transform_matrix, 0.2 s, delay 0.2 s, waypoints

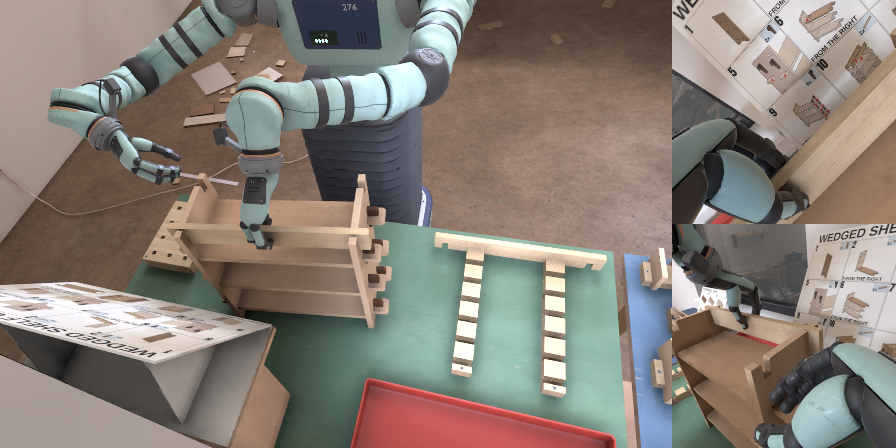R 527 -219 1129, -34 71 -62, 90 43 0, 20, tips 13 23 104, 18 55 105, 3 56 105. L 647 4 1115, -2 -1 -100, -100 -7 2, 7, tips 13 -30 104, 18 -49 104, 4 -49 105. Base. Camera 991 298 1692, -53 -26 -81, -23 96 -15
right matrix: -0.263 0.905 -0.335 0.527 0.557 0.426 0.713 -0.219 0.787 0.000 -0.616 1.129; gripper: 0.020; thumb: 0.013 0.023 0.104; index: 0.018 0.055 0.105; middle: 0.003 0.056 0.105
left matrix: 0.069 -0.998 -0.016 0.647 -0.998 -0.069 -0.011 0.004 0.010 0.016 -1.000 1.115; gripper: 0.007; thumb: 0.013 -0.030 0.104; index: 0.018 -0.049 0.104; middle: 0.004 -0.049 0.105
base: 0.000 0.000 0.000

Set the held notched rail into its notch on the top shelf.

right matrix: -0.263 0.905 -0.335 0.527 0.558 0.426 0.712 -0.219 0.787 0.000 -0.617 1.129; index: 0.017 0.056 0.105
left matrix: 0.069 -0.997 -0.015 0.647 -0.998 -0.069 -0.012 0.004 0.011 0.016 -1.000 1.110; gripper: 0.000; thumb: 0.015 -0.047 0.098; index: 0.017 -0.039 0.100; middle: 0.004 -0.042 0.101
base: 0.000 -0.001 -0.001
